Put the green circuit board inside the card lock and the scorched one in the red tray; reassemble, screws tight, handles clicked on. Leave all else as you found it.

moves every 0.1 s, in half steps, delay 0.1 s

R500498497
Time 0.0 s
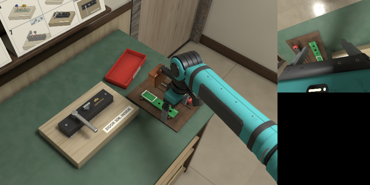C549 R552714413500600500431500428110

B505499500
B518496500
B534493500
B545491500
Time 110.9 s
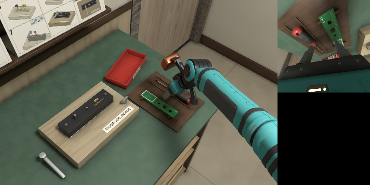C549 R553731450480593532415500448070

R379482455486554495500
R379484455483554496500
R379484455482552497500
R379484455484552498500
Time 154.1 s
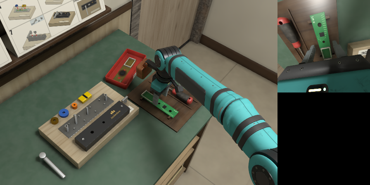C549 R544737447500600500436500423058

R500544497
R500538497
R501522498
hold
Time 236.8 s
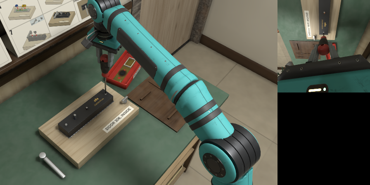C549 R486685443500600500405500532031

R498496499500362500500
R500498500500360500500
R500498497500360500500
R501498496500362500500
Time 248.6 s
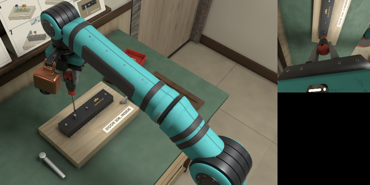C549 R459677410500600500598500481031

R467516454500398500500
R474528467498424499500
R488532482497452500500
R496526492
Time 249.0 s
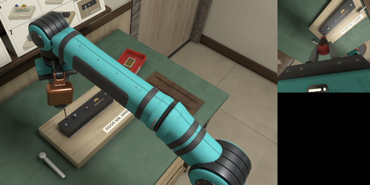C549 R454681403500600500593500536031

hold
R501500498500498500500
hold
hold
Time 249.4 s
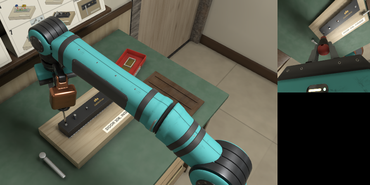C549 R453683403500600500591500542031

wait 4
R506496499
hold
hold
R503498500
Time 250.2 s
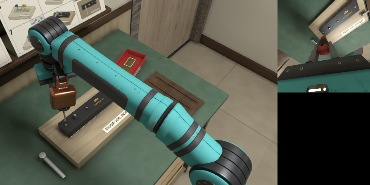C549 R453683403500600500591500542031

hold
hold
R501500498
R500502500
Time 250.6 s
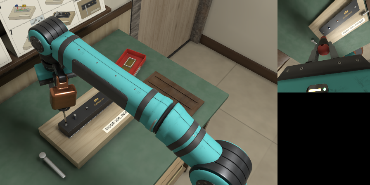C549 R453684403500600500591500542031

R500508500
R503512500
R503510500
hold
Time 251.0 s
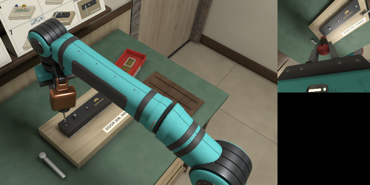C549 R453685403500600500591500542031

hold
hold
hold
R504506498502506501500
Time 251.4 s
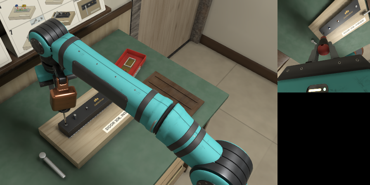C549 R453685403500600500591500542031

R502506501500546500500
R503506500500590500500
R501506498500624500500
R501504498500636500500
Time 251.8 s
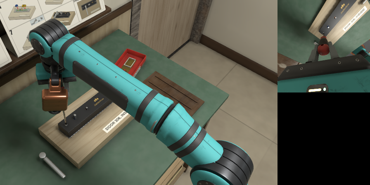C549 R453685403500600500599500512031

R501504498500638500500
R501504498500640500500
R501504498500640500500
R501504498500640500500
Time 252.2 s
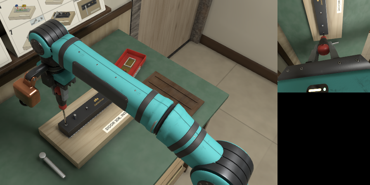C549 R453685403500600500576500435031

R500504503498640499500
R500504503498640499500
R502504501500640500500
R503504500500640500500
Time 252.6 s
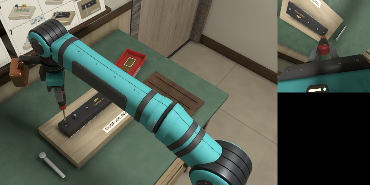C549 R453685403500600499503499400031

R504504501500640500500
R503504500500640500500
R503504500500640500500
R501504498501640498500
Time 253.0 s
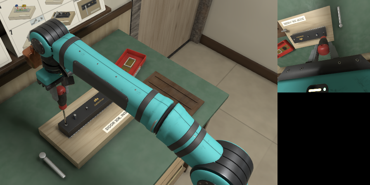C549 R453685403499600500428499430031

R502504501498640499500
R502504501498640499500
R504504498500640500500
R500504497501640498500
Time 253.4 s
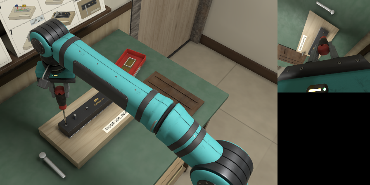C549 R453686403500600500400500506031

R504504498500640500500
R500504500498640499500
R503504502497640500500
R500504500498634499500
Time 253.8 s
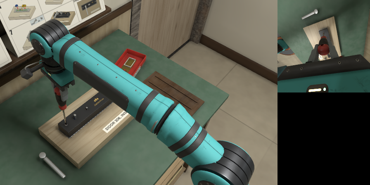C549 R453686403500600500437500578031

R501504498500594500500
R501504498500550500500
R503504500
hold
